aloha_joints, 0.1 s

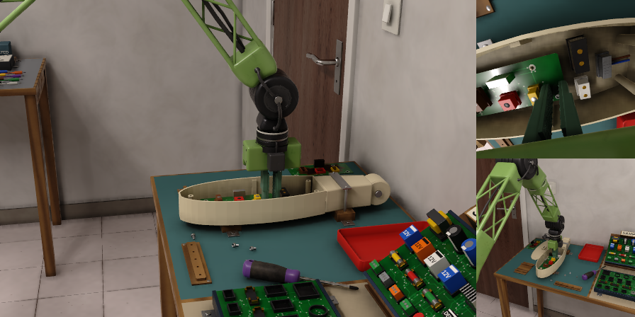R joints 4 45 99 0 36 86, 885 -51 837, 0 0 -100, 100 1 0, 12. Torso joints 594. Base. Camera 583 -1249 1414, 18 92 -36, 98 -19 0
[0.062, 0.790, 1.732, 0.000, 0.623, 1.495, 0.11, 0.594, 0.000, 0.000, 0.000]

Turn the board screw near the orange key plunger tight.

[0.082, 0.785, 1.745, 0.005, 0.611, 1.472, 0.11, 0.593, 0.000, 0.000, 0.000]
